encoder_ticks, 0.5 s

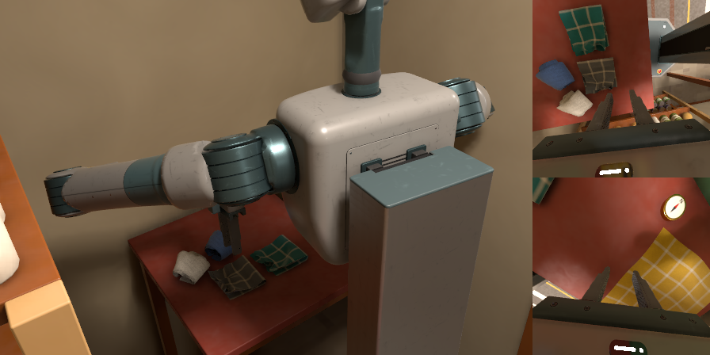R joints 60 53 -98 114 -123 71 28, 455 -294 47, 1 -4 -100, 66 -75 3, 53. L joints 69 45 -93 138 -109 89 11, 369 180 194, -7 0 -100, -99 -14 7, 39. Torso joints 875. Base. Camera -601 459 980, 80 -32 -50, -41 -91 -7
2726,2651,928,3351,645,2858,2366,53,2836,2558,986,3616,803,3056,2178,39,875,0,0,2048

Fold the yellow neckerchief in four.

2706,2677,964,3334,660,2854,2571,45,2836,2558,986,3616,804,3057,2178,39,874,0,0,2048
